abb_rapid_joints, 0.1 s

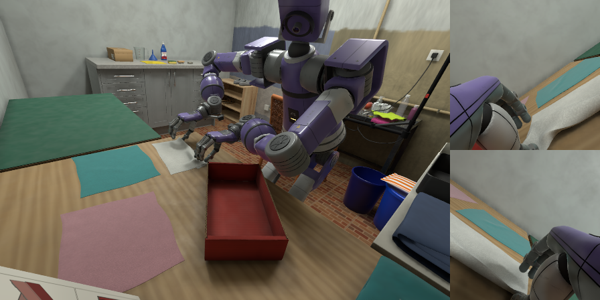R joints 100 84 -121 138 -34 -58 112, 428 -270 24, 50 1 -87, 87 2 50, 32, tips 15 25 123, 21 73 126, 4 72 125, -12 73 122. L joints 87 8 -108 117 -20 -116 102, 425 -70 26, 59 2 -81, -81 -3 -59, 31, tips 15 -26 123, 21 -72 125, 4 -72 125, -12 -72 121. Torso joints 373. Base. Camera 766 493 406, -55 -70 -46, -81 58 8
T_ROB_R: MoveAbsJ [100.0,84.1,-120.6,137.5,-33.8,-57.8,111.8], vmax, fine, tool0;
T_ROB_R: g_MoveTo 32.1;
T_ROB_R: Set_thumb [15.5,25.4,122.9];
T_ROB_R: Set_index [21.0,73.1,125.7];
T_ROB_R: Set_middle [3.7,72.0,125.0];
T_ROB_R: Set_ring [-12.5,72.7,121.8];
T_ROB_L: MoveAbsJ [86.8,7.7,-108.4,117.2,-19.8,-115.5,101.6], vmax, fine, tool0;
T_ROB_L: g_MoveTo 31.2;
T_ROB_L: Set_thumb [15.4,-26.1,123.4];
T_ROB_L: Set_index [21.1,-72.4,125.5];
T_ROB_L: Set_middle [4.0,-72.2,125.4];
T_ROB_L: Set_ring [-12.3,-72.4,121.4];
Set_torso [373.0];
Set_base [0.0,0.0,0.0];

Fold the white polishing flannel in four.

T_ROB_R: MoveAbsJ [99.9,84.0,-120.7,137.4,-33.9,-57.7,111.9], vmax, fine, tool0;
T_ROB_R: g_MoveTo 44.2;
T_ROB_R: Set_thumb [14.2,12.8,125.6];
T_ROB_R: Set_index [21.1,72.9,125.8];
T_ROB_R: Set_middle [3.8,72.2,124.9];
T_ROB_R: Set_ring [-12.4,72.3,121.5];
T_ROB_L: MoveAbsJ [86.7,7.6,-108.5,117.0,-19.7,-115.4,101.6], vmax, fine, tool0;
T_ROB_L: g_MoveTo 43.2;
T_ROB_L: Set_thumb [14.2,-13.7,124.8];
T_ROB_L: Set_index [20.9,-72.0,125.2];
T_ROB_L: Set_middle [4.6,-72.1,124.9];
T_ROB_L: Set_ring [-12.5,-71.9,121.4];
Set_base [-0.2,0.1,0.0];
